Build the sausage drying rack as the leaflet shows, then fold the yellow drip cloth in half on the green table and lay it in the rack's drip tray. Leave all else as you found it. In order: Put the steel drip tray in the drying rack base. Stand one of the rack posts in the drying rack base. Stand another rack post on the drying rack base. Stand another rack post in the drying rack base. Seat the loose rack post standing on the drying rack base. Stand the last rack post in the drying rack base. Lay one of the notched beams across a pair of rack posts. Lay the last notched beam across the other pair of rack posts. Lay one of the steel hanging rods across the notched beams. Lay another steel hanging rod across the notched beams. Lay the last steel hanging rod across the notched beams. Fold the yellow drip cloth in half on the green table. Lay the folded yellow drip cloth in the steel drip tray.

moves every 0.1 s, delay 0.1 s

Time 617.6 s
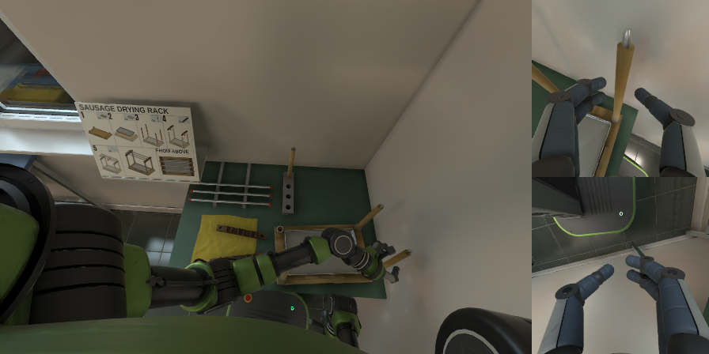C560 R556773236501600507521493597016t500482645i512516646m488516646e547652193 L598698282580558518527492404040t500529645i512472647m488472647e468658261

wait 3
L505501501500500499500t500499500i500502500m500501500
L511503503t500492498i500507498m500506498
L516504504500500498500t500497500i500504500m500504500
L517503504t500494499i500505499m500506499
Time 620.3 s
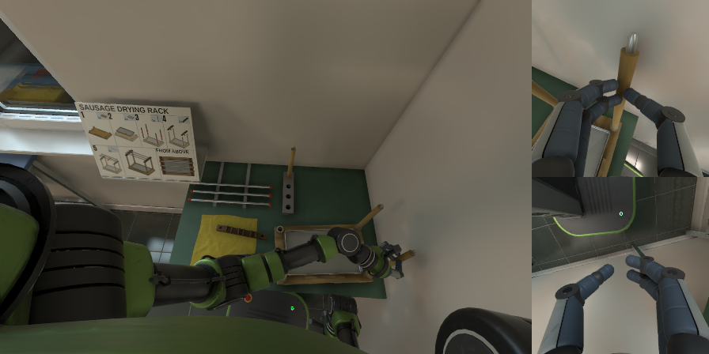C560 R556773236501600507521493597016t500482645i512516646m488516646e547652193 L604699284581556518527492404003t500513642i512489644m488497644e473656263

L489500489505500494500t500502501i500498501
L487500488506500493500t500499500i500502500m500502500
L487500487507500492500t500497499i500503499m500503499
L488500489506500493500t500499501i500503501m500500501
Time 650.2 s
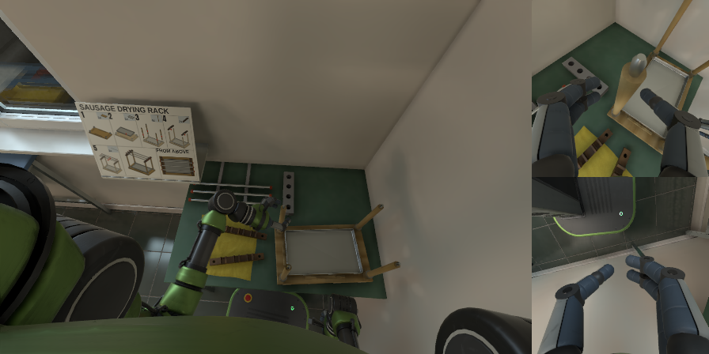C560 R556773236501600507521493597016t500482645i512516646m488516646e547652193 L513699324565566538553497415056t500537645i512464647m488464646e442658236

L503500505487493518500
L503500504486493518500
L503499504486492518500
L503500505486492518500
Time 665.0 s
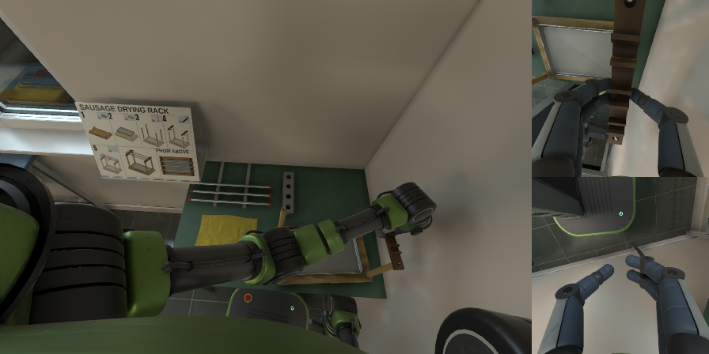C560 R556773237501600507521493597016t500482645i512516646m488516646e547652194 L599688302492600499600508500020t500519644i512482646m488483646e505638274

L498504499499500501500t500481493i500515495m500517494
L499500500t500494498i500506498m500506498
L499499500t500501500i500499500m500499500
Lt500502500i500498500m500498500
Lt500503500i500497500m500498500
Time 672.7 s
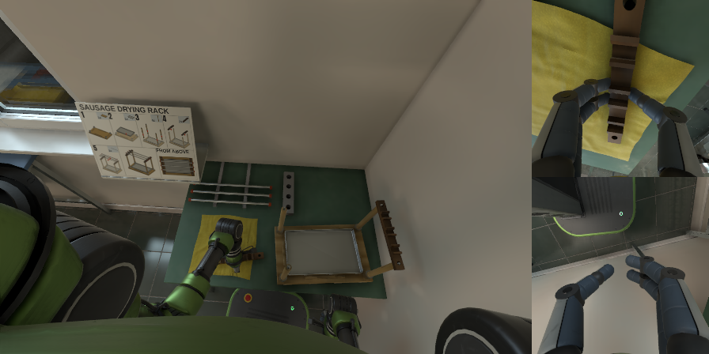C560 R556773236501600507521493597016t500482645i512516646m488516646e547652193 L469756296499600509511509401020t500518644i512481646m488481646e441659238

L502470499509497501500
L506460500510493501500
L511457502508487501500
L516459504504481500500
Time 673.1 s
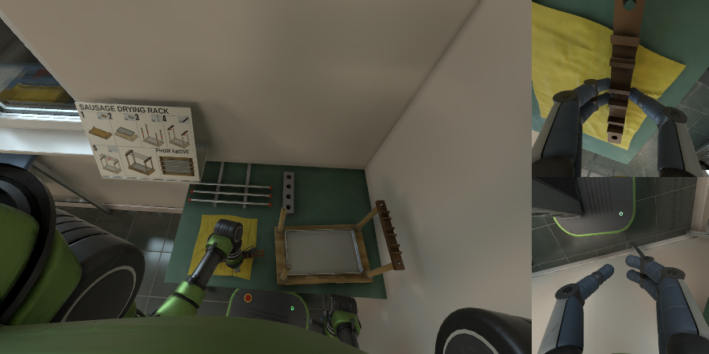C560 R556773236501600507521493597016t500482645i512516646m488516646e547652193 L470746296497598518515518403020t500518644i512481646m488481646e438657231

L518462506501477500500
L520464507500476499500
L520464507500476499500
L520463506499476498500
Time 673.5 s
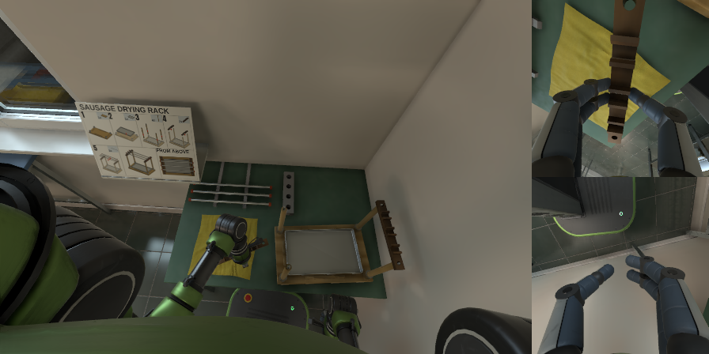C560 R556773236501600507521493597016t500482645i512516646m488516646e547652193 L476733298492598519538520410020t500518644i512481646m488481646e435656229

L520463506499476498500
L519463506499476498500
L519463506499476499500
L519462506499476499500
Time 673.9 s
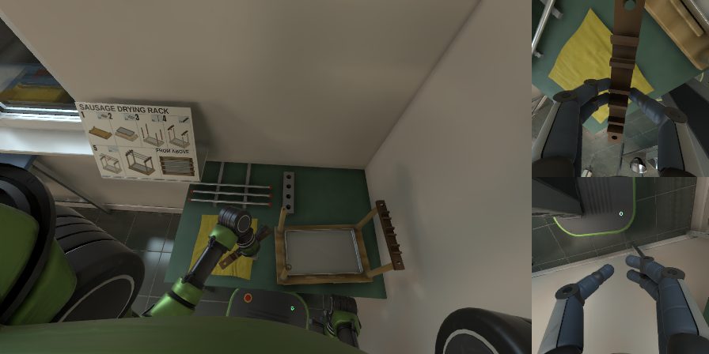C560 R556773236501600507521493597016t500482645i512516646m488516646e547652193 L483721300489598515562519423020t500518644i512481646m488481646e434656231

L519462506499475499500
L520462506499476498500
L520462506499476498500
L520462505499476497500
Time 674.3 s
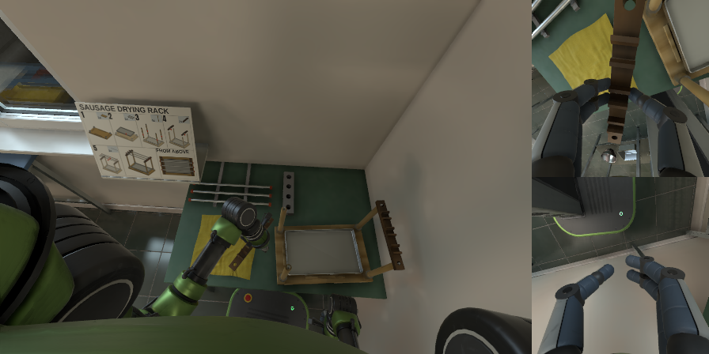C560 R556773236501600507521493597016t500482645i512516646m488516646e547652193 L489709302487599511580517443020t500518644i512481646m488481646e434657234

L520462505499476497500
L520461505498476497500
L521461505498476497500
L522461505498476497500
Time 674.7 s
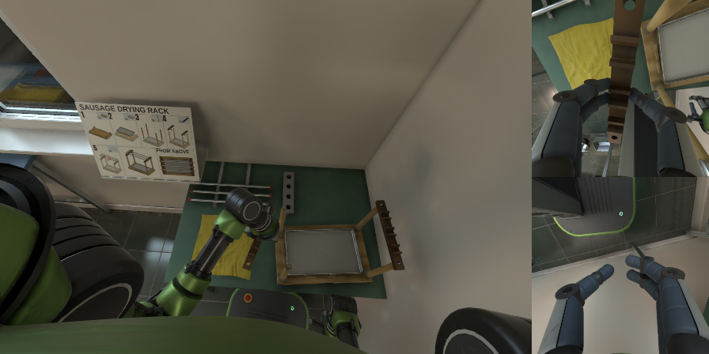C560 R556773236501600507521493597016t500482645i512516646m488516646e547652193 L495697304488599506593514466020t500518644i512481646m488481646e436658238

L522462505499476497500
L521464504499478497500
L517470503499482497500
L513478502499487498500
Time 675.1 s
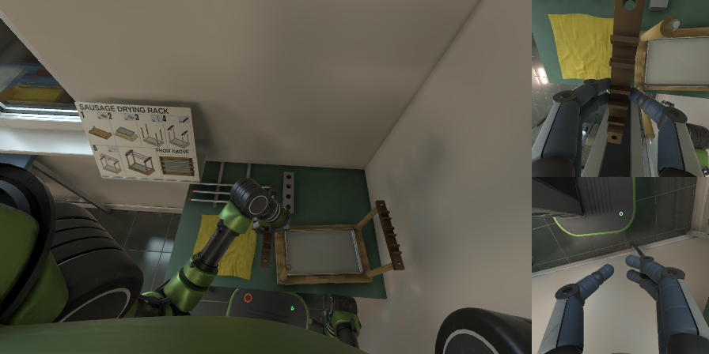C560 R556773236501600507521493597016t500482645i512516646m488516646e547652193 L502685305490599501599510492020t500518644i512481646m488481646e439659244

L508487501499492499500
L504493500
L501497500500498500500
hold
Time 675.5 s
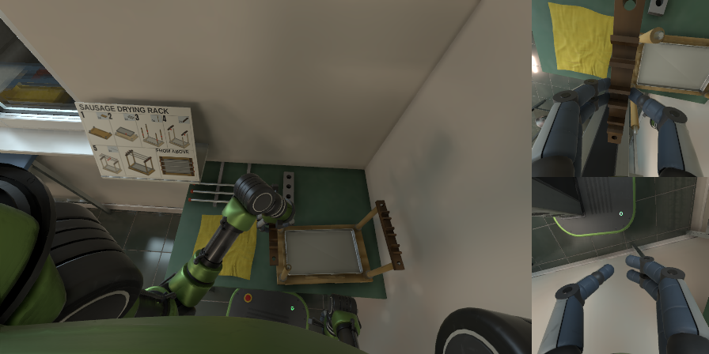C560 R556773236501600507521493597016t500482645i512516646m488516646e547652193 L505680305491600499600509501020t500518644i512481646m488481646e441660247

hold
Lt500478490i500521491m500521491
hold
hold
L507500496
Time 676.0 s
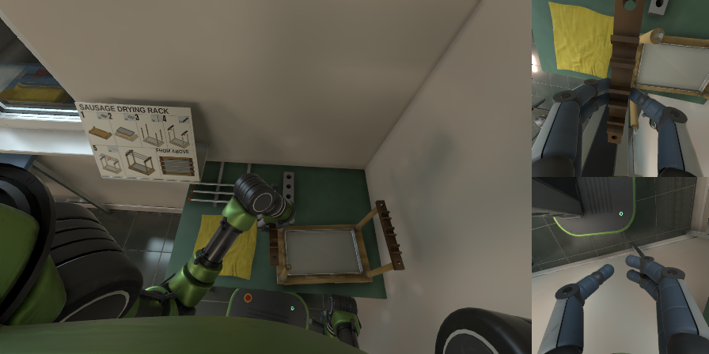C560 R556773236501600507521493597016t500482645i512516646m488516646e547652193 L505680305491600500600509502020t500518644i512481646m488481646e441660247

L515501493499500500500
L525501490499499501500
L528502488498499501500
L525504490
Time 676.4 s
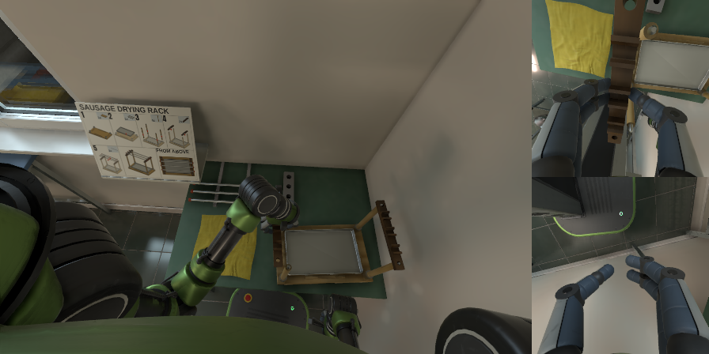C560 R556773236501600507521493597016t500482645i512516646m488516646e547652193 L509680304491600499600509502020t500518644i512481646m488481646e442660249

L517507492
L509509496
L503510498500500500500
L500511499
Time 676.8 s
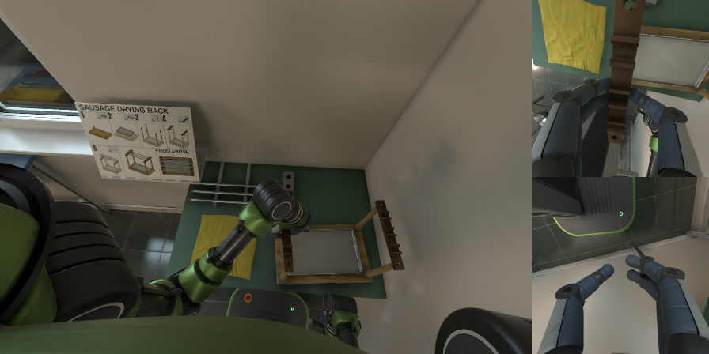C560 R556773236501600507521493597016t500482645i512516646m488516646e547652193 L516682301490599498599510502020t500518644i512481646m488481646e444660251

L499512499
L498514499
L498515499
L498512499
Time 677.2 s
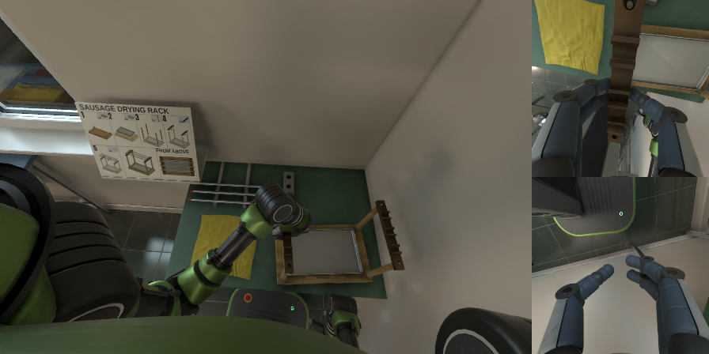C560 R556773236501600507521493597016t500482645i512516646m488516646e547652193 L516686301490599498599511502020t500518644i512481646m488481646e443660250

hold
hold
hold
L499502500t500483493i500516494m500516494
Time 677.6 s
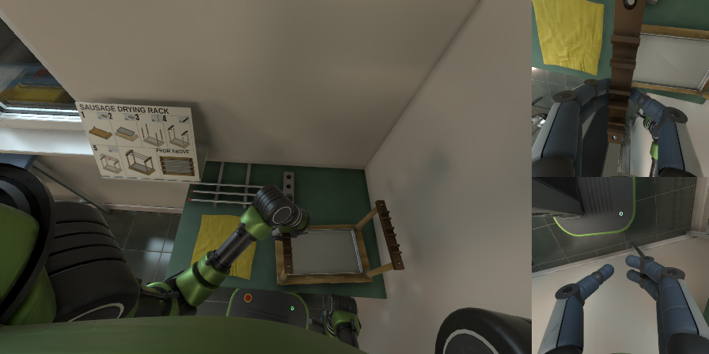C560 R556773237501600507521493597016t500482645i512516646m488516646e547652194 L516688301490599498599510502020t500518644i512482646m488482646e442660250

L500500500t500494498i500506498m500506498
Lt500501500i500499500m500499500
L500500500t500502500i500498500m500498500
Lt500503500i500497500m500497500
L500498500t500504500i500496500m500496500
L500490500t500507500i500493500m500493500
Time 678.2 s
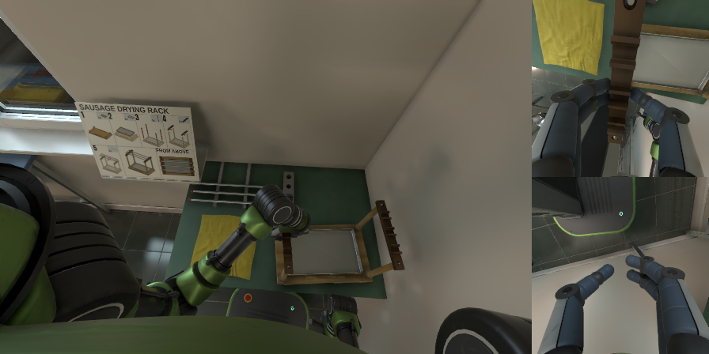C560 R556773236501600507521493597016t500482645i512516646m488516646e547652193 L516688301490599498599510502025t500521645i512479646m488479646e442660250

L499479500t500499501i500502501m500502501
L496466501501501500500t500494499i500505499m500505499
L491460504501504501500t500499501i500502501m500502501
L479471511503510502500t500496499i500504499m500503499
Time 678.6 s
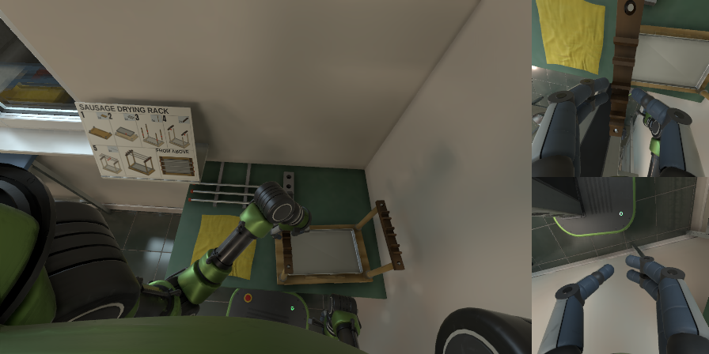C560 R556773236501600507521493597016t500482645i512516646m488516646e547652193 L516683301490599498599510502028t500523645i512478646m488477646e444660251

L466487518505516504500t500488496i500510497m500510497
L456503523506520505500t500497499i500503499m500503499
L453512525507522505500t500492497i500507498m500507498
L456518526507523505500t500507503i500495502m500496502
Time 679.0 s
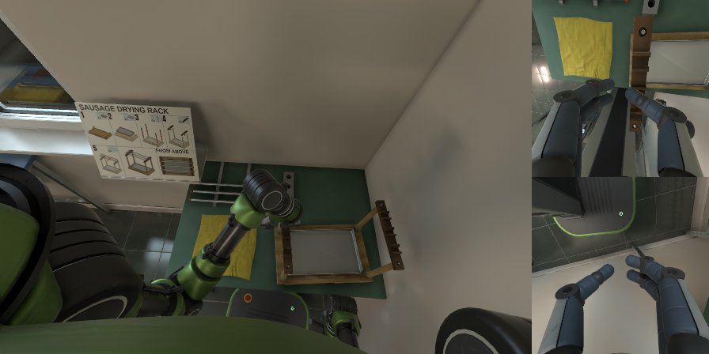C560 R556773236501600507521493597016t500482645i512516646m488516646e547652193 L507676306487599504598514488013t500514643i512485645m488484644e444660251

L460524526506523506500
L465530527506523506500i500495502
L469535528506523506500
L473540528505523506500
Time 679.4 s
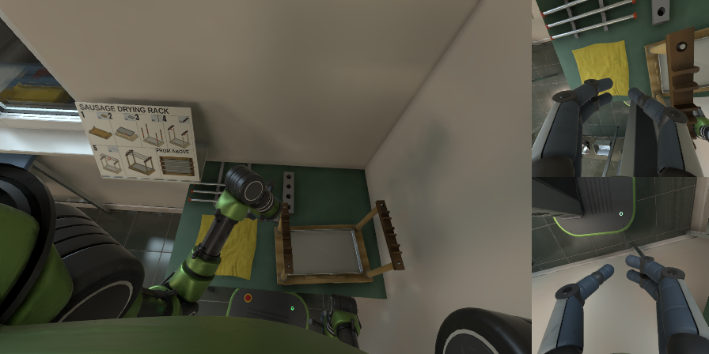C560 R556773236501600507521493597016t500482645i512516646m488516646e547652193 L493683315484598515591520465023t500520645i512481646m488481646e443660247

L475542529505523506500
L477544529505523506500
L477544529505523505500
L477544528504524505500
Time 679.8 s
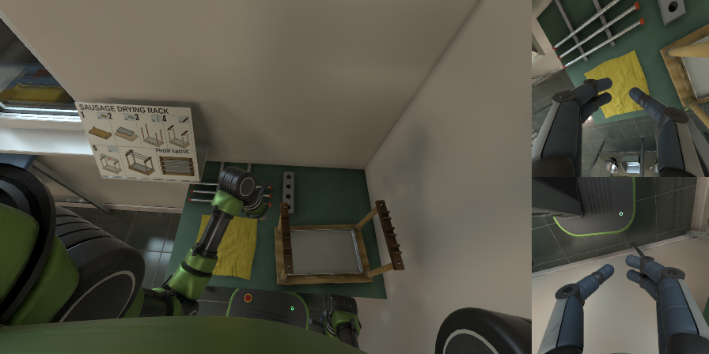C560 R556773236501600507521493597016t500482645i512516646m488516646e547652193 L485696325483595525578528444024t500521645i512480647m488481646e444660246

L477543528504524505500
L477542528504524505500
L477542528505524505500
L477542528504524505500
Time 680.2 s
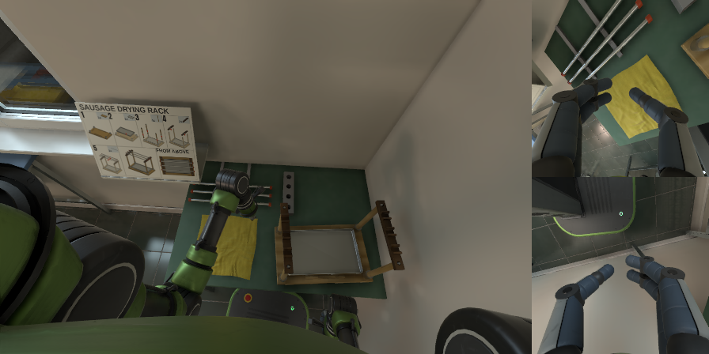C560 R556773236501600507521493597016t500482645i512516646m488516646e547652193 L477711335486593533559535427024t500521645i512480647m488481646e445660249

L477542527504524505500
L476540527504523505500
L476540527504523505500
L475539527504524504500
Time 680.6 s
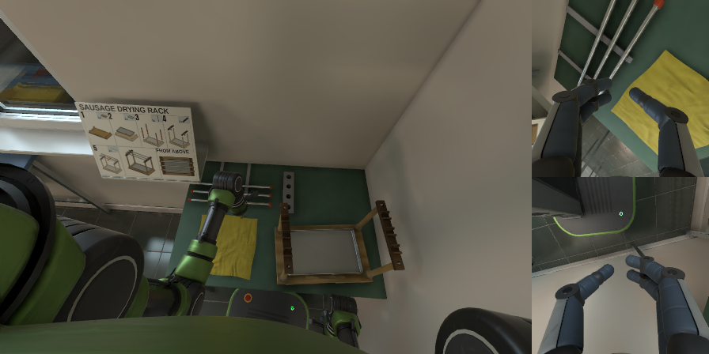C560 R556773236501600507521493597016t500482645i512516646m488516646e547652193 L470725344491591540536541416024t500521645i512480647m488481646e447660253

L475539526504524504500
L476537525504523504500
L478534522503521504500
L482527517502517503500
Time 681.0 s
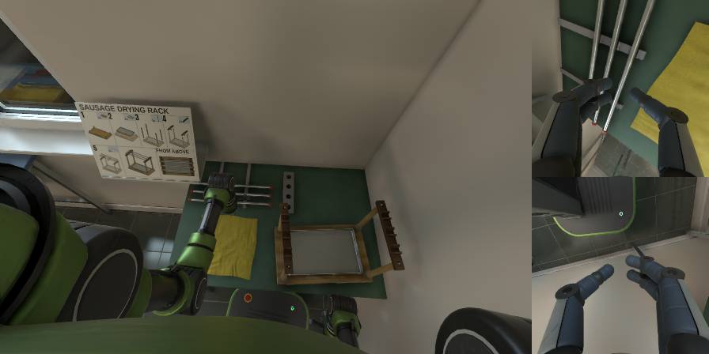C560 R556773236501600507521493597016t500482645i512516646m488516646e547652193 L462738353498589546511546412024t500521646i512480647m488481646e448660260

L487519512502513503500
L492511507
L496505504501504501500
hold
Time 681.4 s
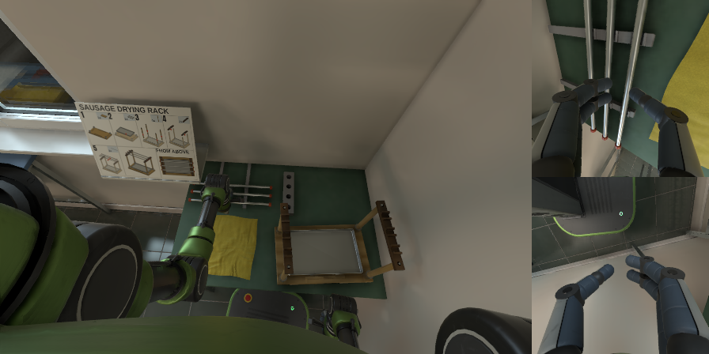C560 R556773236501600507521493597016t500482645i512516646m488516646e547652193 L457745358503588548494548412024t500521646i512480647m488481646e449659266

hold
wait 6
L500499498
hold
hold
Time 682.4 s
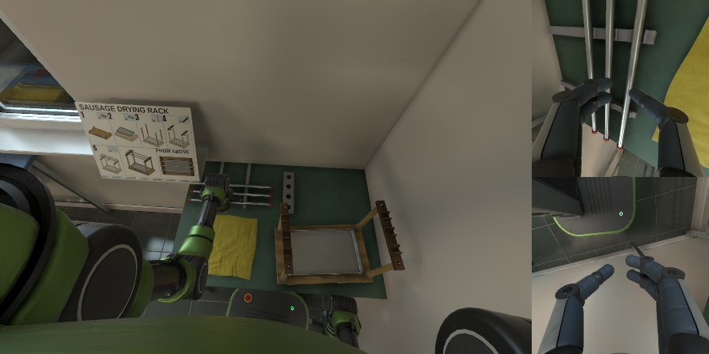C560 R556773236501600507521493597016t500482645i512516646m488516646e547652193 L457746359504588548493548413024t500521646i512480647m488481646e449659267

hold
L500506500498500500500t500499500
L500512501496500501500t500496498i500503499m500503499
L500517502494500501500t500499500i500501500m500499500
L501518502494500501500t500496499i500503499m500503499
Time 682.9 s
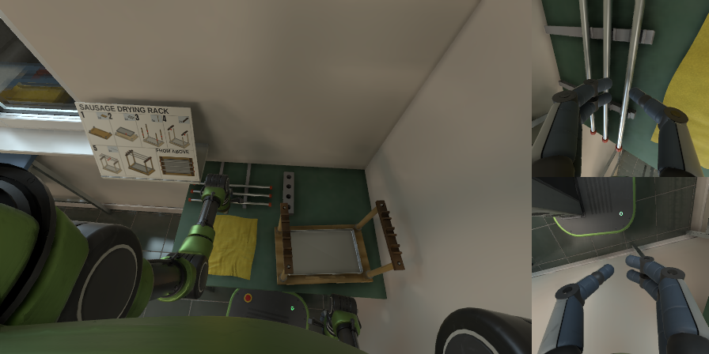C560 R556773236501600507521493597016t500482645i512516646m488516646e547652193 L457747359504588547493547412023t500520645i512481646m488481646e449659268

L501517501494499500500t500493498i500506499m500505499
L500514500495500500500t500490497i500508498m500508498
L500509500t500503501i500498501m500499501
L500505499498500500500
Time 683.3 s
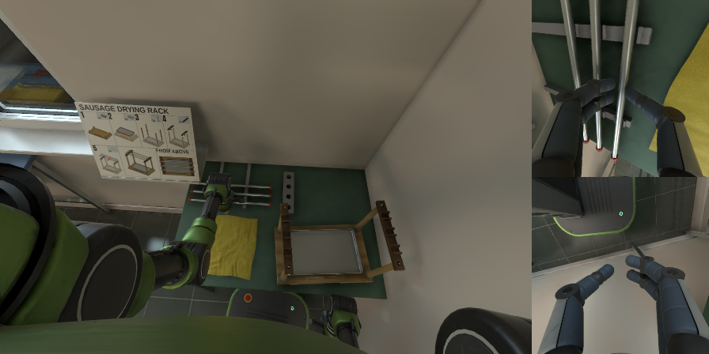C560 R556773236501600507521493597016t500482645i512516646m488516646e547652193 L457753359503591541493541409011t500513643i512486645m488485645e449658275

Lt500509503m500495502
L500500499t500499501i500503500m500503500
Lt500496500i500505500m500505500
Lt500495500
